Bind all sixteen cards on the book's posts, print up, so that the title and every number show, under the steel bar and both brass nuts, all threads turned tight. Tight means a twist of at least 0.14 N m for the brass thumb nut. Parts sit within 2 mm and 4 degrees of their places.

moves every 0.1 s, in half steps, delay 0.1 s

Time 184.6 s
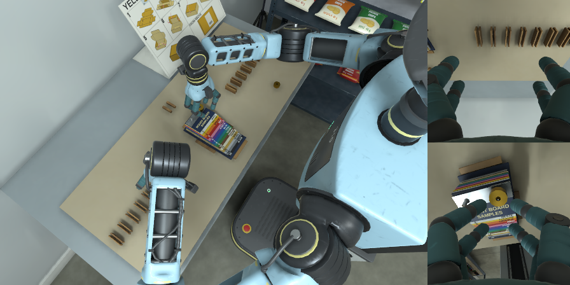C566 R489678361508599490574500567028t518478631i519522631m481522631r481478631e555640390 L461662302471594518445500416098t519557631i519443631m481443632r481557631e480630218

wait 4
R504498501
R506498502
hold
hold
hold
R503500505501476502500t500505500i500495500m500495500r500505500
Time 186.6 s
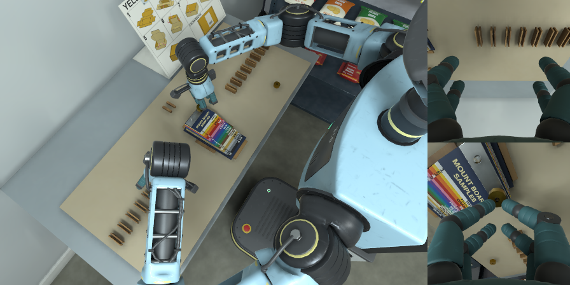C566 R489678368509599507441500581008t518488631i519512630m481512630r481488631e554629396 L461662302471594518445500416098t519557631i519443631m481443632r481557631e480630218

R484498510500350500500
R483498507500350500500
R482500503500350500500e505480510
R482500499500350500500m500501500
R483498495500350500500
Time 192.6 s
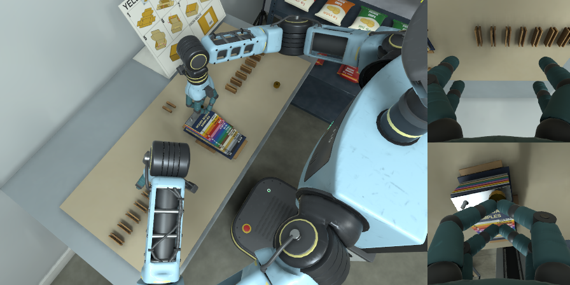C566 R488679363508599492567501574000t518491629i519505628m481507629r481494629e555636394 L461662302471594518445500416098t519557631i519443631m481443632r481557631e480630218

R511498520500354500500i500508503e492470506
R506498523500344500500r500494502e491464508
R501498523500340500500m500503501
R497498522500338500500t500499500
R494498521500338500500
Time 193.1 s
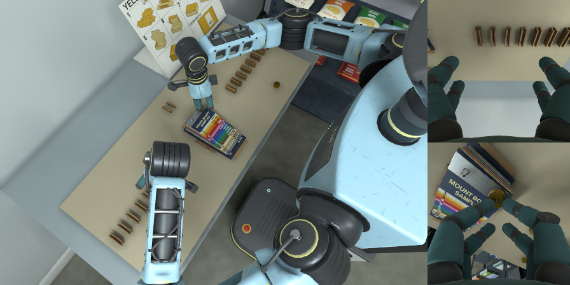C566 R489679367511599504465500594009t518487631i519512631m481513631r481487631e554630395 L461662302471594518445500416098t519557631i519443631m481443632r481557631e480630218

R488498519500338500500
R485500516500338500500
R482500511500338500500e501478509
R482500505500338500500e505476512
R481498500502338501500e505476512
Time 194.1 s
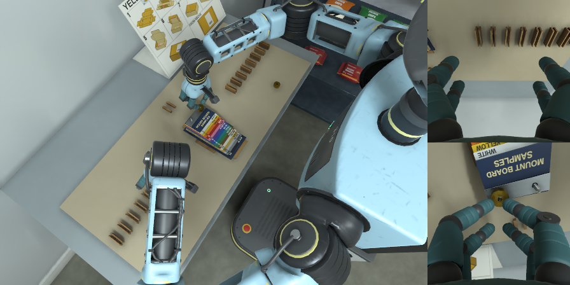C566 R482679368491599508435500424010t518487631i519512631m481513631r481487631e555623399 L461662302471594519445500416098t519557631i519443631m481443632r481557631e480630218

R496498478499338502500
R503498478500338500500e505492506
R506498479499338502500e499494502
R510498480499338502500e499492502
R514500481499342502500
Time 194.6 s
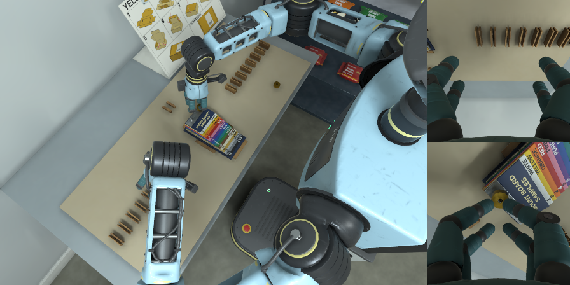C566 R481678364489599496537500407010t518487631i519512631m481513631r481487631e556622400 L461662302471594518445500416098t519557631i519443631m481443632r481557631e480630218

R515500486499362502500
R516500490499390502500
R510508495500430500500
R507516498500468500500
R502516501500510500500
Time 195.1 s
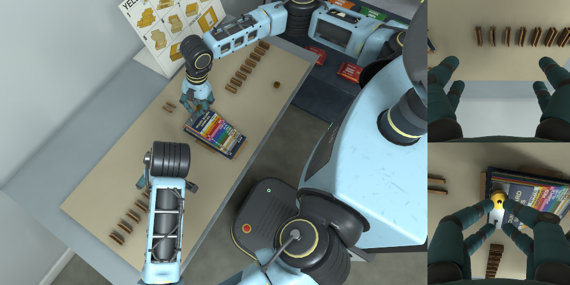C566 R483679361495599489592500461010t518487631i519512631m481513631r481487631e556622400 L461662302471594519445500416098t519557631i519443631m481443632r481557631e480630218

R497512503500546500500
R491508508500588500500
R488508513500622500500i500501501e502502501
R488508517500648500500i500501501e502502501
R491508522499658502500e500502500
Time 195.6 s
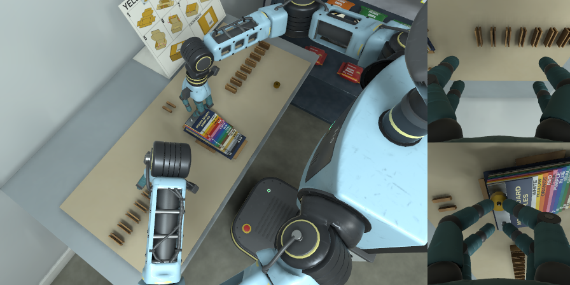C566 R482680362492599493567500426009t518487631i519512631m481513631r481487631e556623399 L461662302471594519445500416098t519557631i519443631m481443632r481557631e480630218

R495508524499664502500i500501501e499508498
R499508525499664502500e501508498
R504508526501664502500t501500500i500501501
R509508526502664501500
R512508522502664501500
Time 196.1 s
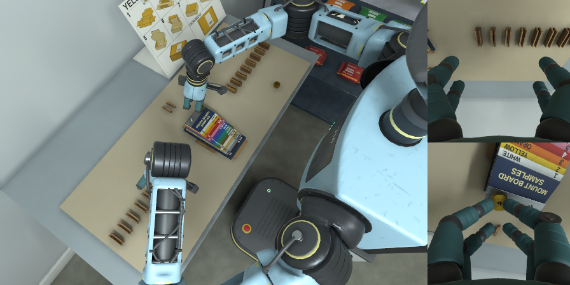C566 R481680367489599504466500406010t519487631i519513631m481513631r481487631e556623399 L461662302471594519445500416098t519557631i519443631m481443632r481557631e480630218

R517508520502664501500
R520508517502664501500i500501502e495512490
R523508513502664501500i500502502
R525508508502666501500t499500500
R526508504502666499500
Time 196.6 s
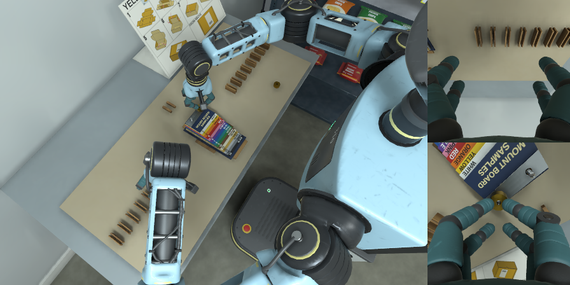C566 R485680369499599510401500486009t519487631i519512631m481513631r481487631e555626397 L461662302471594519445500416098t519557631i519443631m481443632r481557631e480630218

R525508499502666499500i500503502
R523508494502664499500e497522489
R520508489502664499500i500504502e497522489
R517508486501664498500i500505502e499524489
R514508483501664498500e502530488
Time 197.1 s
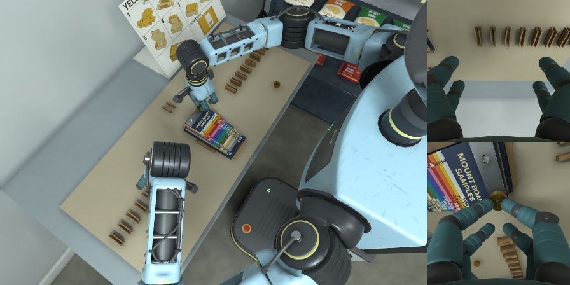C566 R488680368508599506442500581009t518486631i519511631m481513631r481487631e554630395 L461662302471594519445500416098t519557631i519443631m481443632r481557631e480630218

R510508482501664498500i500506502e504530489
R504508480501666496500e504530489
R500508481499662498500i500507502e505532489
R496508484499640498500t500502499e505526491
R495508488499610498500t500502500i500508503
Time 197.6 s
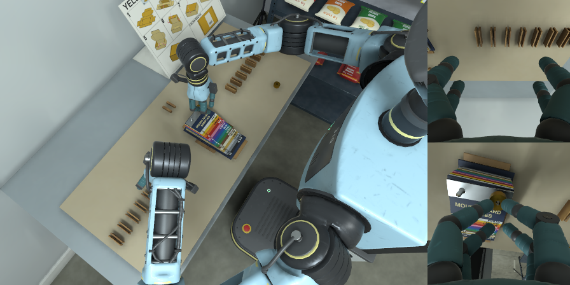C566 R489680363509599494545501589009t518486631i519511631m481513631r481487631e555635394 L461662302471594519445500416098t519557631i519443631m481443632r481557631e480630218

R497508495501572498500
R501508498t501501500i500508503
hold
Ri500508503
hold
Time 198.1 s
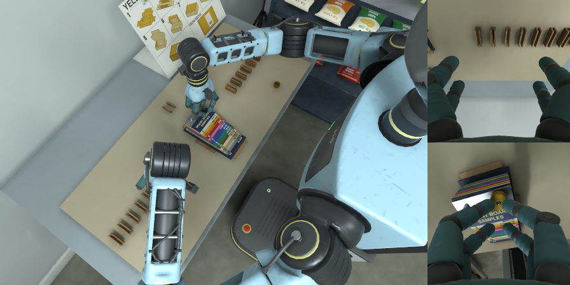C566 R488680362506599492576501565008t519487631i519512631m481513631r481487631e556637393 L461662302471594519445500416098t519557631i519443631m481443632r481557631e480630218

Ri500509503
hold
R505498504
R505490504498498499500
R506488506498478499500i500510503
R508490507498452499500i500503501
R512494510500414500500t500499500i500496498 L504498499
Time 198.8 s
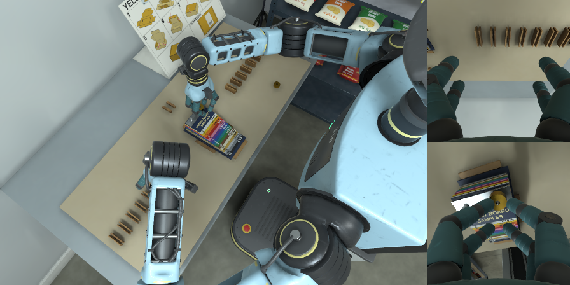C566 R488679362507599491574501567015t519487631i519519633m481513631r481487631e556637393 L461663302471594518445500416098t519557631i519443631m481443632r481557631e480630218

R512498514500382500500i500493498
R509498519500360500500i500494498
R506498523500348500500e491468508
R502498521500346500500e493466508
R497498522500344500500
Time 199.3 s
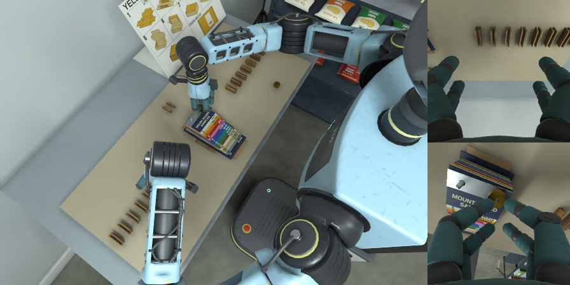C566 R490679365511599498509501600011t519487631i519514631m481513631r481487631e554633394 L461662302471594518445500416098t519557631i519443631m481443632r481557631e480630218

R494498521500344500500
R490500518502344501500
R487498515500344500500
R484500512500344500500e501476511
R481498507500344500500
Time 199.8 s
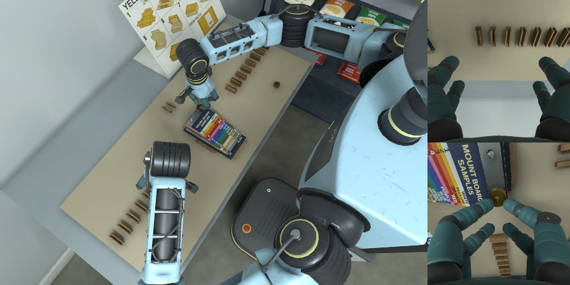C566 R488679369507599509418500557011t519487631i519513631m481513631r481487631e554628396 L461662302471594519445500416098t519557631i519443631m481443632r481557631e480630218

R480498502500344500500
R482498497500344500500
R483498493500344500500
R485498489499344502500e507486511
R488498486499344502500e507486511
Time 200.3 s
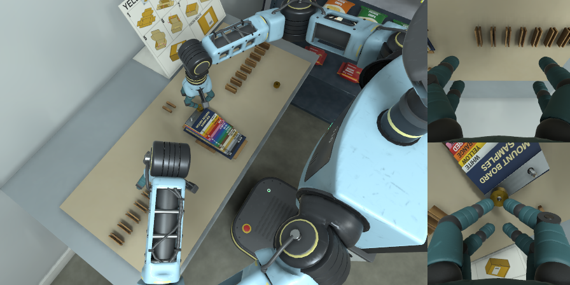C566 R483679369495599511410500457011t519487631i519513631m481513631r481487631e555625398 L461662302471594519445500416098t519557631i519443631m481443632r481557631e480630218

R491500483499344502500e504488507
R496500480500344500500e505494506
R500498479502344501500e505492506
R505498478501344502500
R508498480499342502500
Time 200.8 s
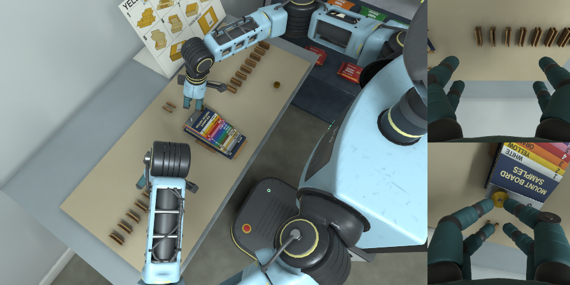C566 R481679366489599501492500400011t519487631i519513631m481513631r481487631e556623400 L461662302471594518445500416098t519557631i519443631m481443632r481557631e480630218

R512500483500346500500
R513500485500366500500
R512500487500394500500
R509508492499432502500
R505516497500468500500
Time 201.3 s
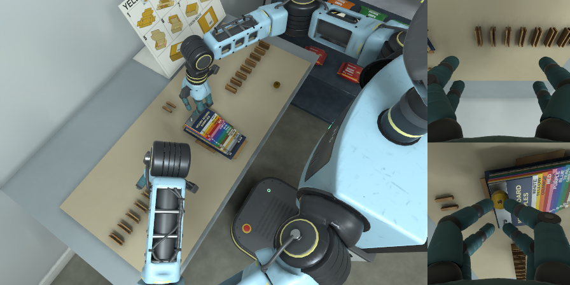C566 R482679362492599491577500437011t519487631i519513631m481513631r481487631e556623400 L461662302471594518445500416098t519557631i519443631m481443632r481557631e480630218

R501516502500510500500
R498510506500546500500e500500500
R493508510500588500500
R491508516499620502500
R490508520499642502500t499501500
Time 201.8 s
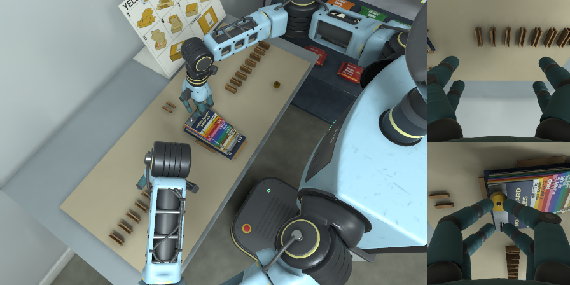C566 R482680362492599492569500427010t519486631i519513630m481513631r481487631e556623400 L461662302471594519445500416098t519557631i519443631m481443632r481557631e480630218

R493510523499654502500
R497512524499658502500e495510494
R501514525500658500500i500500501e497506495
R505514525502658501500
R509516524502658501500i500500502
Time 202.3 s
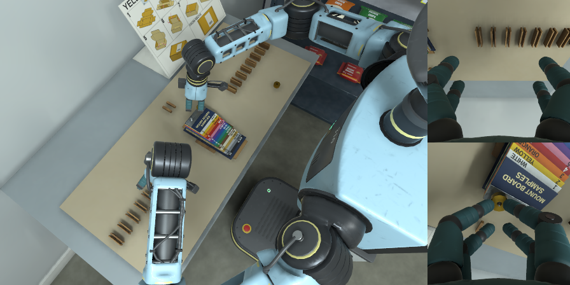C566 R481680366489599501485500401010t518487631i519513630m481513631r481487631e556624399 L461662302471594519445500416098t519557631i519443631m481443632r481557631e480630218

R514518523502660501500
R517520520502660501500i500501502
R520522517502660501500t501501500
R523522513504660501500e495522488
R525524508504660499500i500502503e495520488
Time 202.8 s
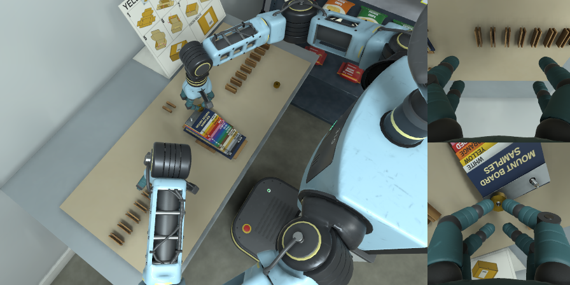C566 R484680369496599509407500464009t518486631i519512630m481513631r481487631e555627397 L461662301471594519445500416098t519557631i519443631m481443632r481557631e480630218

R526524504504660499500t500501501
R523524499503658497500i500503503
R523524494503658497500
R519524491501658496500t500502500
R517524486502660494500e502532486
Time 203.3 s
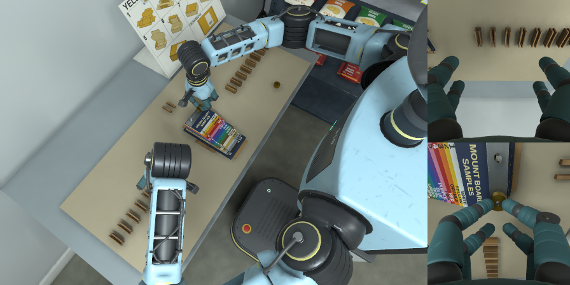C566 R488680368506600507422500563009t519486632i519512631m481513631r481487631e554630395 L461662301471594519445500416098t519557631i519443631m481443632r481557631e480630218

R513524485502660494500i500504503e502530486
R510524482502660494500e504530487
R505524483500660494500i500505503e506534487
R501524482500656494500e507536485
R500524485498636493500i500506503e506534487
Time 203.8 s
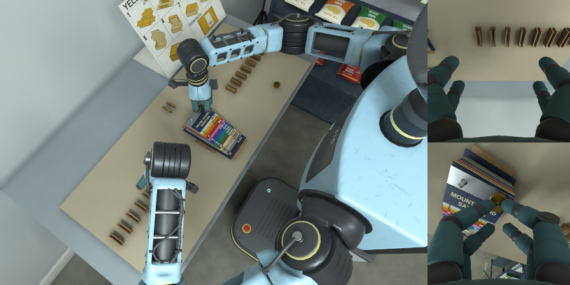C566 R489680365508600498516501599008t518487631i519511631m481513631r481487631e555635394 L461662302471594519445500416098t519557631i519443631m481443632r481557631e480630218

R500524487498610493500e505526489
R502524492497572495500t502500500e505522491
Ri500507503
Ri500507504
Ri500508504
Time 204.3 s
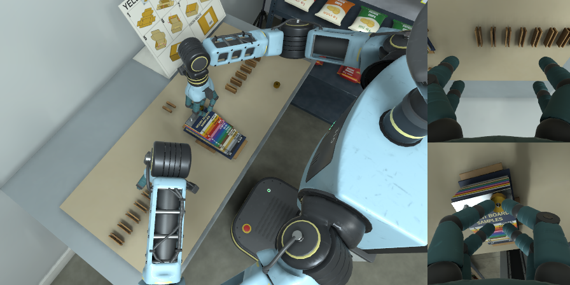C566 R488680362505600492574501567007t518488631i519511630m481513631r481487631e556638393 L461662302471594519445500416098t519557631i519443631m481443632r481557631e480630218

R507524498t502500501
Ri500509504
R507520498t502493501i500516504m500506500r500494500
R507498498t502479500i500530502m500517499r500483500
R512472502497498495500t502476500i500533501
R529456513497472495500t500479500i500536501m500512500
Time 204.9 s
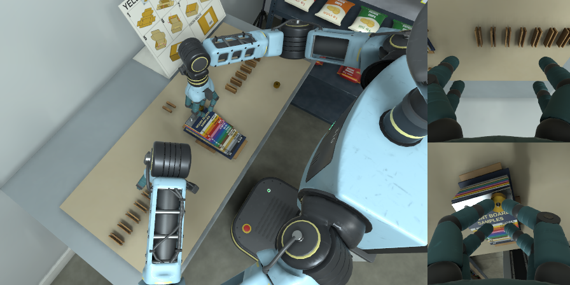C566 R488680362505600492576501565012t519484631i519512630m481518631r481482631e556639392 L461662302471594519445500416098t519557631i519443631m481443632r481557631e480630218

R551448530497440495500t499496500i500510499e520456544
R576468546499406496500t498503500i500494499m500502500e538432568
R589490557500384494500i500488499e552428575
R598506563498372493500e564446570
R601514567499368491500
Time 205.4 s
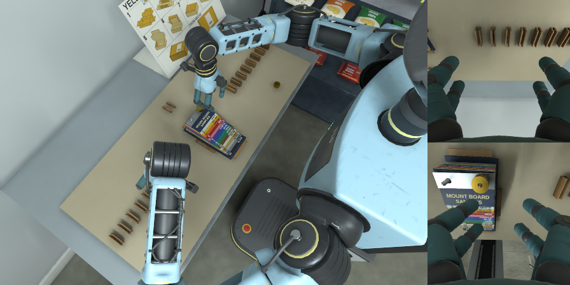C566 R499674369511599497536499593049t518469631i519534631m481530631r481470631e563629404 L461662302471594519445500416098t519557631i519443631m481443632r481557631e480630218

R601516567499366491500t500501500i500497500
R603516565500364492500
R601516565500364492500
R602516563500364494500
R598516557502364494500e605478534
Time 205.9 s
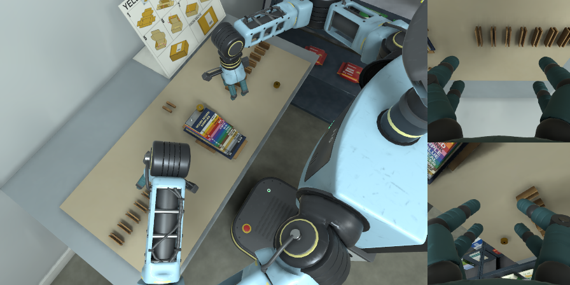C566 R516677381514599508457499590044t518470631i519530631m481530631r481470631e577626412 L461662302471594519445500416098t519557631i519443631m481443632r481557631e480630218

R593516552503364497500e613476528
R588516548505364497500e617474521
R586516545506364500500e630474513
R585516543506364500500e640478501
R585516543506364500500e650470490
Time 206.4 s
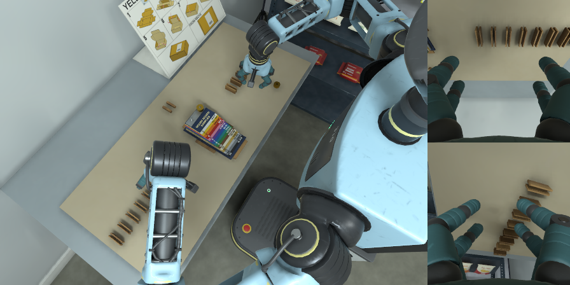C566 R533681392502598519402499520044t518470631i519530631m481530631r481470631e599622418 L461662302471594519445500416098t519557631i519443631m481443632r481557631e480630218

R585516543506364500500
R583518544506366500500
R574532539506380500500
R561546533506402500500
R542562521504434499500
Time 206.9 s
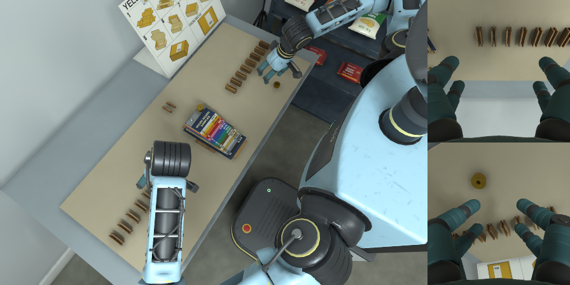C566 R549684400485597516423499436044t518470631i519530631m481530631r481470631e629615413 L461662302471594519445500416098t519557631i519443631m481443632r481557631e480630218

R524566511
R510552503
hold
hold
hold
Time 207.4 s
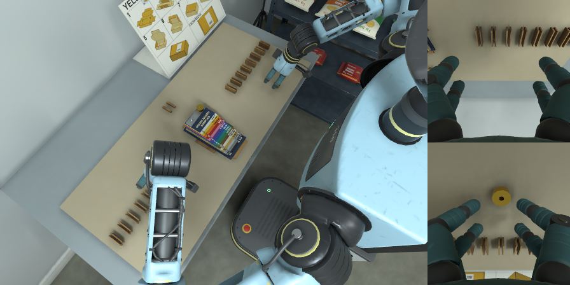C566 R553695403481597513445500417044t518470631i519530631m481530631r481470631e634614411 L461662302471594518445500416098t519557631i519443631m481443632r481557631e480630218

hold
hold
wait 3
R499498498
hold
hold
